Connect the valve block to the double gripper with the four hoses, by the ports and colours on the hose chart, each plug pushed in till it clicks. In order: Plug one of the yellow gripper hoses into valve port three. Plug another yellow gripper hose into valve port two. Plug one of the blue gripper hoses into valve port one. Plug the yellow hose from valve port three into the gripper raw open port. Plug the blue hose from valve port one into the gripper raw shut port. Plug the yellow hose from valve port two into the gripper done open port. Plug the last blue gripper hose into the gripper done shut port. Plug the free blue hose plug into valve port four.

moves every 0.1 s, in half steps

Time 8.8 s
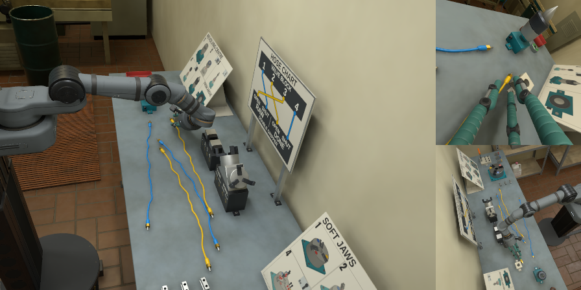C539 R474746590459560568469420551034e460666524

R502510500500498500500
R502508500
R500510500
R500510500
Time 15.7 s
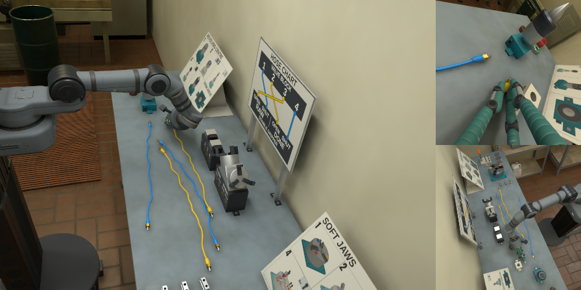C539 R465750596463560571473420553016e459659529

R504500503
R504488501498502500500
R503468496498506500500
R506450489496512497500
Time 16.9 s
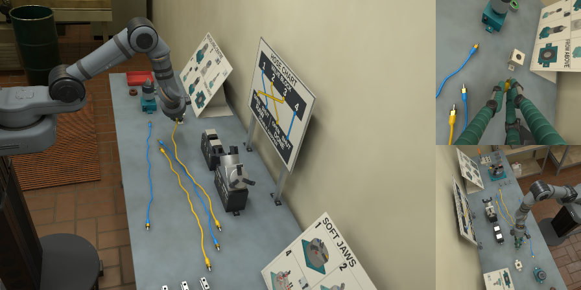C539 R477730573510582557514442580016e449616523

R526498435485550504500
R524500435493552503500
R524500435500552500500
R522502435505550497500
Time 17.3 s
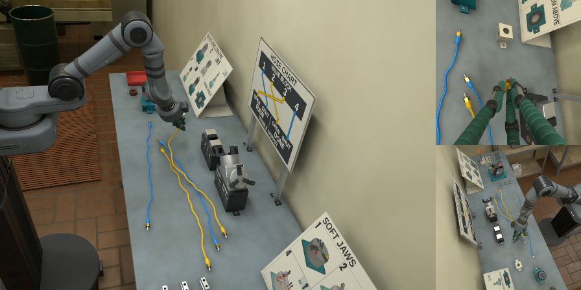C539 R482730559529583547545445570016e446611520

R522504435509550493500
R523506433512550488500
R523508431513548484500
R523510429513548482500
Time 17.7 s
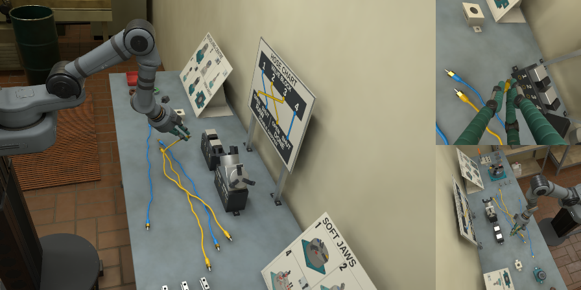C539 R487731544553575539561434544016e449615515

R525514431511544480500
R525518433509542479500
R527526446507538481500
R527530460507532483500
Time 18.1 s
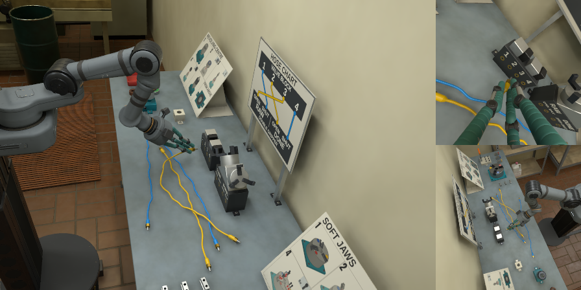C539 R492736530573564525561423521016e454630511

R526528476504524488500
R522524489501516494500
R514518498500510498500
R508510503500504498500
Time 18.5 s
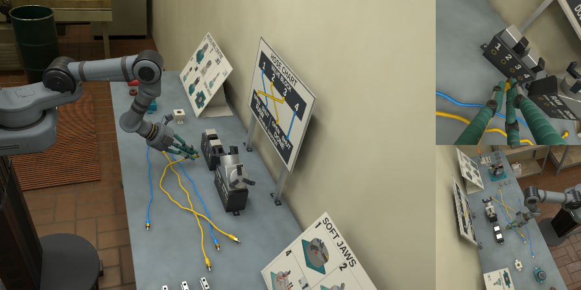C539 R496740528578560518559420514016e455639514

hold
hold
hold
hold
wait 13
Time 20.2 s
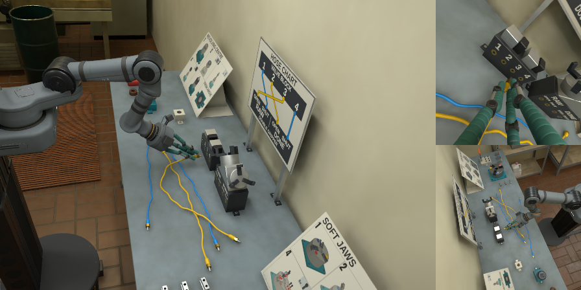C539 R496741528578560518559420514016e455640514

R509500506
R517500511500498502500
R516500513
R511500510502498502500
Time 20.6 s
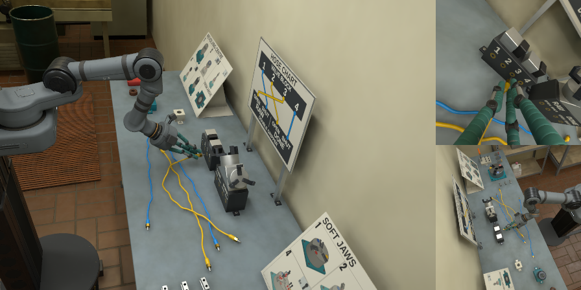C539 R499741530577561518559421514016e455638516

R509500507
R512498504500498500500
R512498504
R512500504
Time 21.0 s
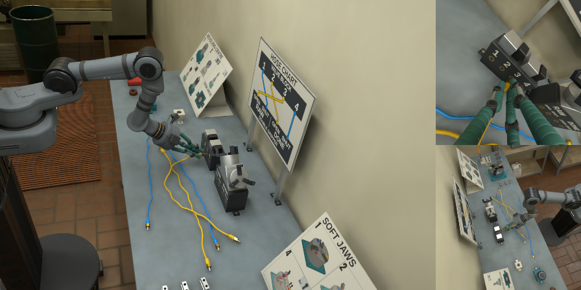C539 R502741531577561519559421515016e455637517

R514500504
R517498505500500498500
R523498508
R525500508501500496500
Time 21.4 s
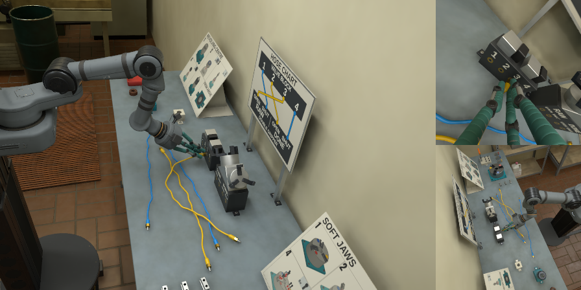C539 R503741532576562519560421514016e455637518

R529496509
R535496510
R539496510501498492500
R539496510
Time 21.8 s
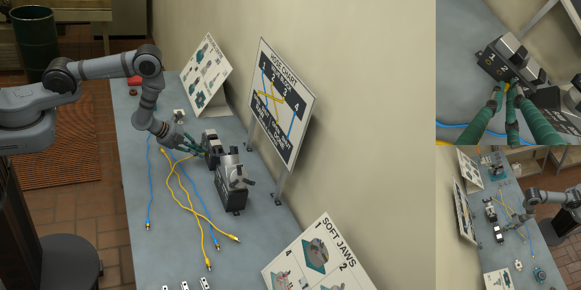C539 R505740532576562519560421515016e455636518

R531498509
R533498509
R535498510
R533500509
R525500506501500494500
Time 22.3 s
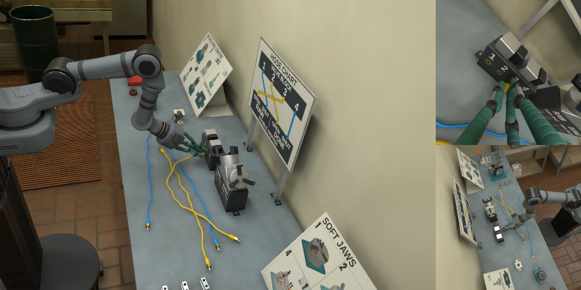C539 R505740532576562519560421515016e456637518

R514500504501500496500
R504500501
R496500499500500498500
R494500497500500500500
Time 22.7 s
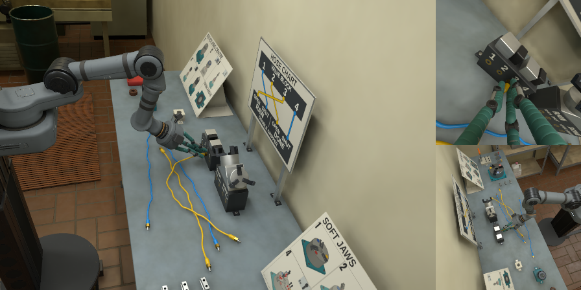C539 R505740532577561520559421514016e456637518

hold
hold
hold
hold
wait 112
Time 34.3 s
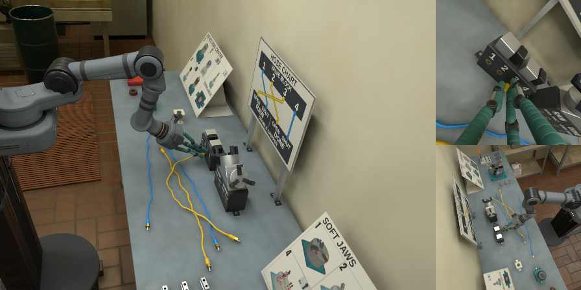C539 R505740532577561520559421515016e456637517

hold
hold
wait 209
R494500497500502502510
R496500497500502502508
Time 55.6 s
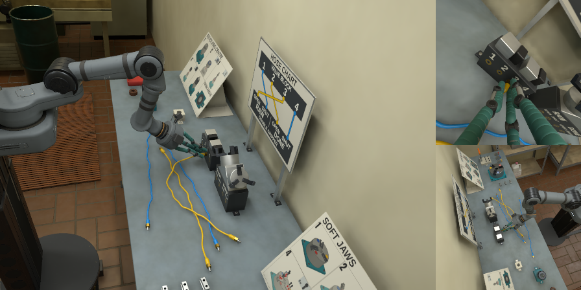C539 R505740532577561519559421514017e455637518

R498500500
hold
R500498500
R496492499
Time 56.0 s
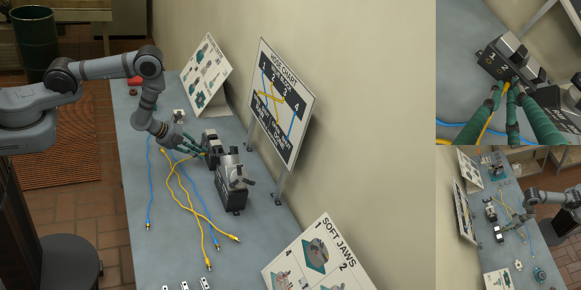C539 R504740532577561519560421514024e455636518

R490486498500498500500
R480474497500494500500
R470464495500490502500
R462462494497478506500
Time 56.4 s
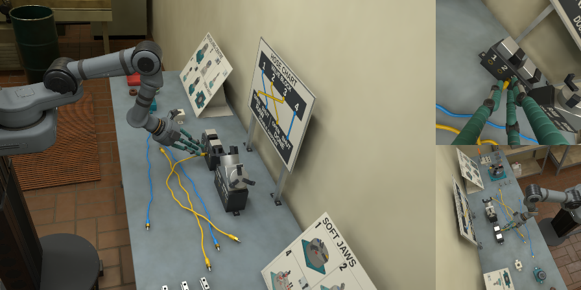C539 R500735531575562522560421517024e454631515

R458464497496466510514
R455474501494454513500
R457484505492446515500
R459490506492442515500
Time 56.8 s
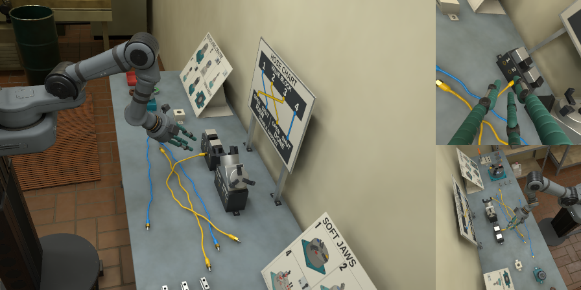C539 R490729532560569540557428539038e452619501

R459496506490442515500
R459500506490442511500
R460502508491440509500
R462506508495442505500
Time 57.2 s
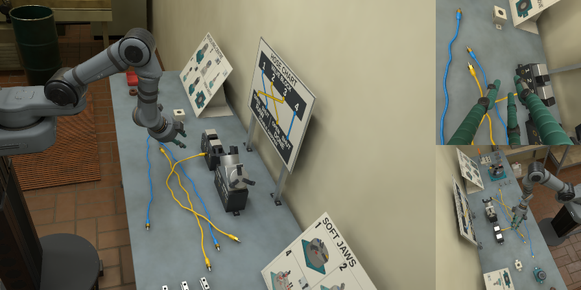C539 R481728533533577555539436566038e451613493

R463508506500442502500
R462510508504442501500
R464514509508442499500
R464516509512442500500
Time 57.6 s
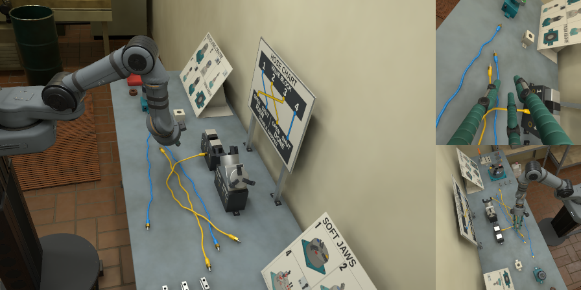C539 R473730535506575566507434575038e455617487

R466520509516444501500
R468524509518446503500
R472528508516450502500
R479532507514456504500
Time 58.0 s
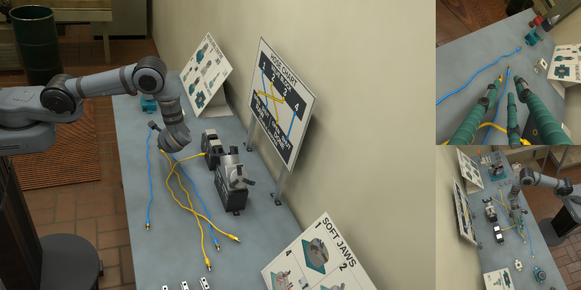C539 R466735537475566571479425563038e462632485

R485534506512462504500
R493530503508472503500
R498524502506480501500
R500516502502488500500
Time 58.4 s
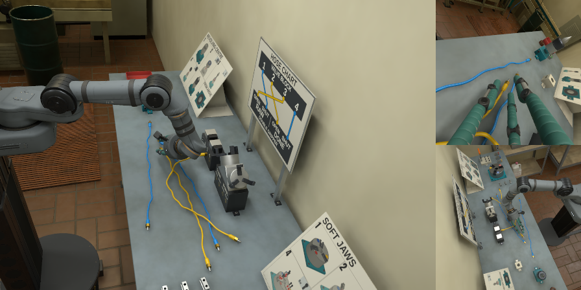C539 R464742537457560567468420551038e465647487

R500508500500496500500
hold
R502500500
hold
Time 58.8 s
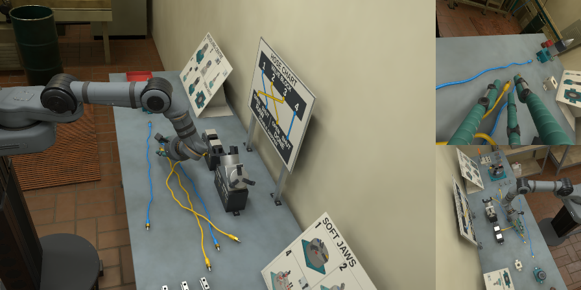C539 R464743537455560566467420550038e465648488

hold
R502508511500500498496
R501516518500500498492
R501520520
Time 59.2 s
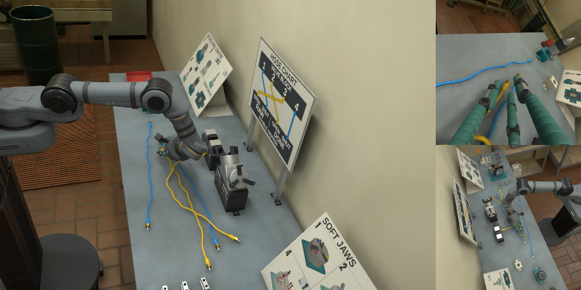C539 R464744539456560566467420550032e466650489

R503522519500500500494
R502522511
R501520504500500500495
R502516500
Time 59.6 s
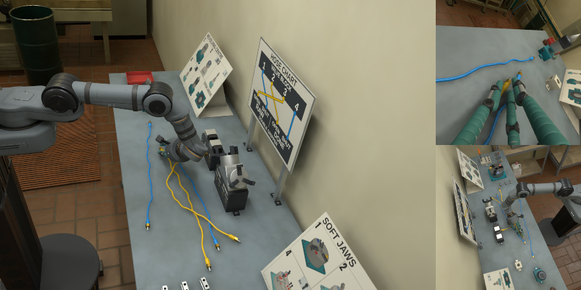C539 R465749542455560566467420550023e466655491

R500512500
hold
R500510500500500500478
hold
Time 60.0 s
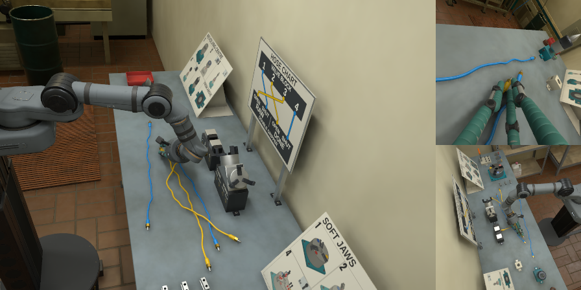C539 R464750542455560566467420549018e466656491

R502510502
R502510502498502498500
hold
hold
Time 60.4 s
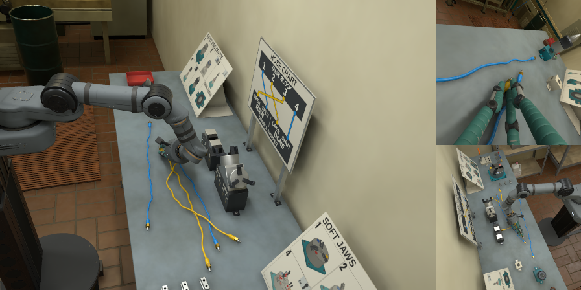C539 R464750542455560567467420549016e466656491

hold
hold
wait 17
R504494503
R504476503498502498500
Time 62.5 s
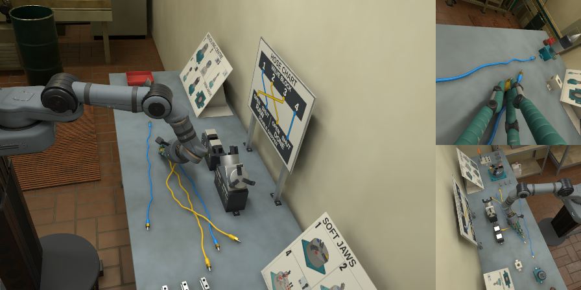C539 R465749542456560567467420550016e466655491

R502458502498514498500
R502448498498528500500
R503446494496540499500
R507450495494548499500
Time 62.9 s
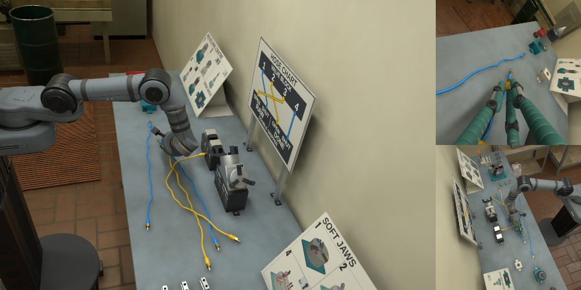C539 R466739542471563572476422558016e464639488

R511458494494550499500
R517466493494550499500
R524474492494550501500
R528482490493552503500
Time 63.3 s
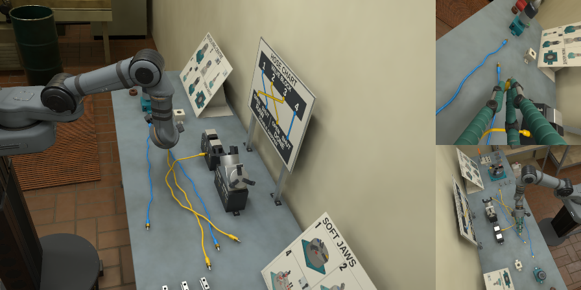C539 R470731540502567574500426567015e458624486

R532490489496552501500
R534496491500552500500
R538502492502554500500
R538506492502554500500
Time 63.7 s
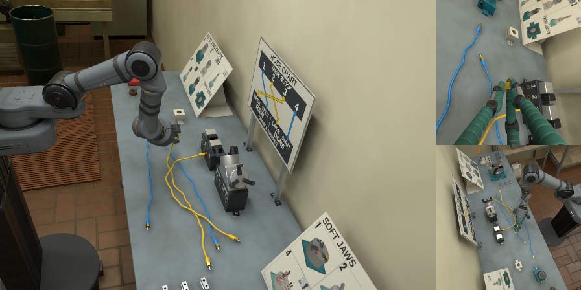C539 R477730538530568567528427562015e456621488

R537508494503552496500
R537512496505554495500
R537516498505554495500
R537520498505554495500e496544566
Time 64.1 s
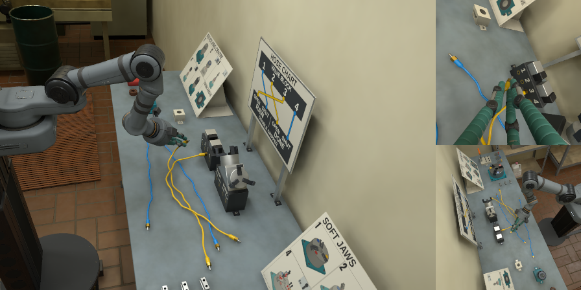C539 R485732537555565552548424544015e458627497

R536524502503550492500e490548577
R534526505503546492500e489548585
R529524507503540492500e489540585
R523520506501530494500
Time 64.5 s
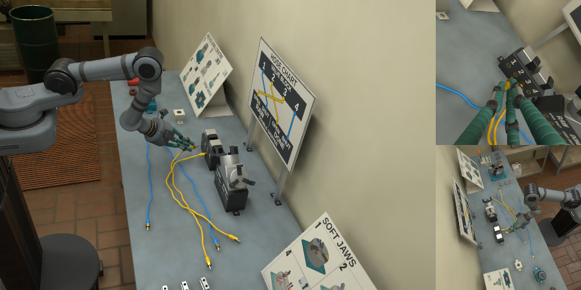C539 R492738537573561531556421524016e456636514

R517516507500520498500
R511510506502512498500
hold
hold
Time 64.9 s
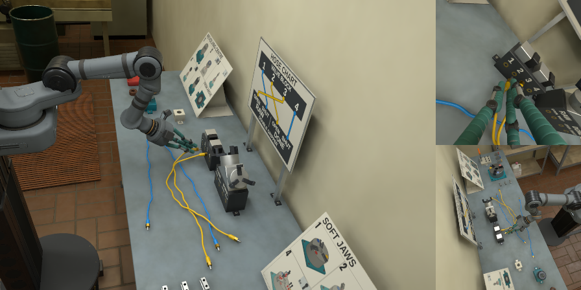C539 R495740538576560524557420518016e454639521

R502500500500500500500
hold
R500500502
hold
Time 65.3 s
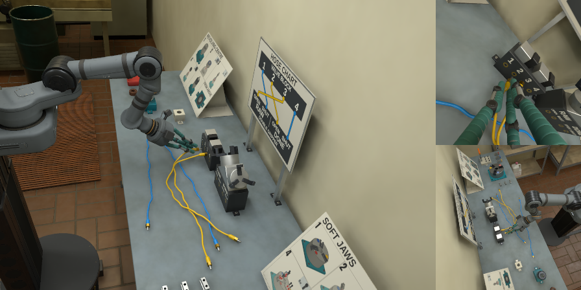C539 R495740538576560524557420518016e454639521

hold
hold
hold
hold
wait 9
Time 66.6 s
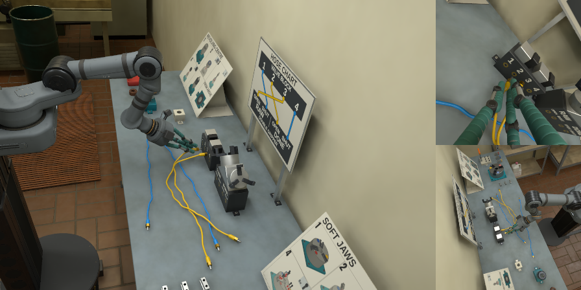C539 R495740538576560524557420518016e454639521

R506500503500500502500
R512500504
R512500504500500502500
R512500504
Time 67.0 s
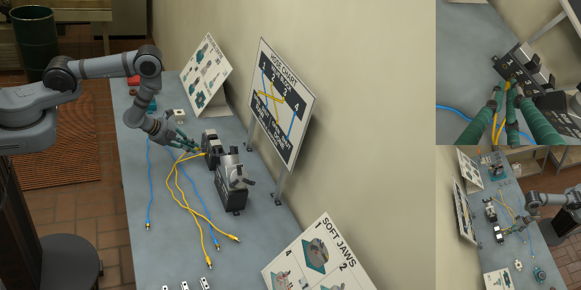C539 R497740539576561524558421518016e454638522

R512500504
R512500504
R514500504
R515498504500500498500
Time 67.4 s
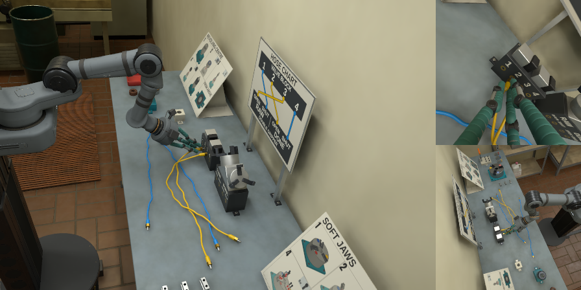C539 R499741540575561524558421518016e454637523

R521498507
R525498508501500496500
R527496508
R533496509
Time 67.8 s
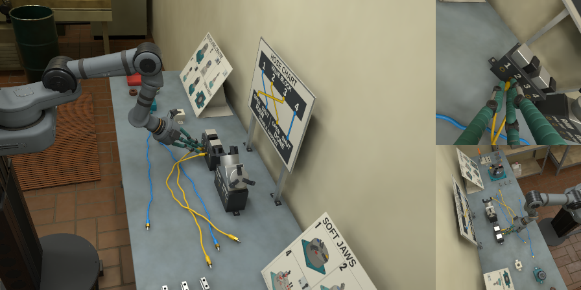C539 R500741540575562523559422518015e454637523

R535496512
R537496512
R531498509501500492500
R533494509
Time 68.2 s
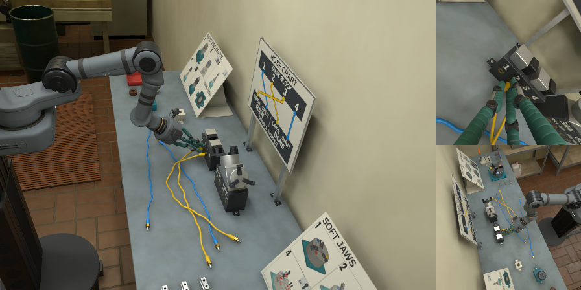C539 R501741540575562523559422518016e454637524

R533496509
R533498509
R521498505501498494500
R512498504
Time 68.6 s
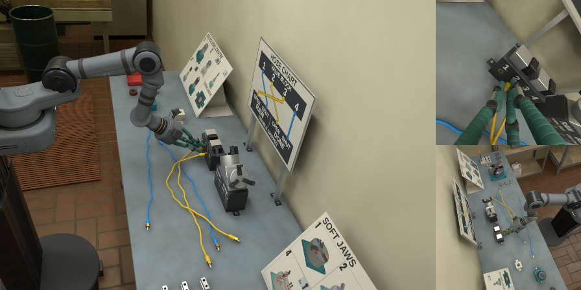C539 R502741540575562523559422518016e454637524

R502498500501498496500
R494498499500500500500
R492500499500500500500
R492500499
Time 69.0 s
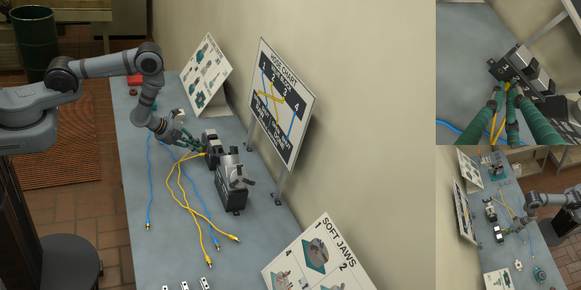C539 R502741540575561523558421518016e454637524

hold
hold
hold
hold
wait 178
